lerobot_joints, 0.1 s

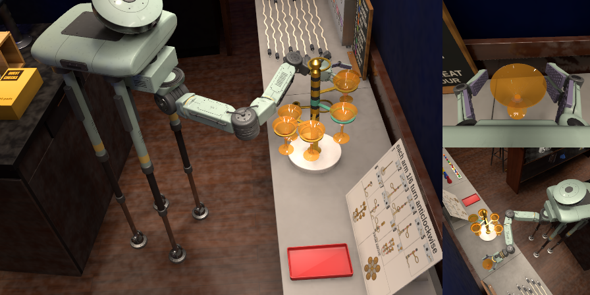R joints 20 92 -85 104 -156 70 78, 868 337 984, 91 29 -31, 30 -95 0, 104. Torso joints 594. Base. Camera 1134 -1266 2209, -35 62 -70, 92 38 -12
{"j1.pos": 19.6, "j2.pos": 91.8, "j3.pos": -84.6, "j4.pos": 103.9, "j5.pos": -155.7, "j6.pos": 69.8, "j7.pos": 77.7, "grip.pos": 86, "t1.pos": 594.4, "forward.pos": 0.0, "left.pos": 0.0, "turn_left.pos": 0.0}

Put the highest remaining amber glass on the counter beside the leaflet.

{"j1.pos": 19.8, "j2.pos": 93.3, "j3.pos": -82.7, "j4.pos": 104.2, "j5.pos": -153.5, "j6.pos": 70.7, "j7.pos": 76.5, "grip.pos": 86, "t1.pos": 594.5, "forward.pos": 0.0, "left.pos": 0.0, "turn_left.pos": 0.0}
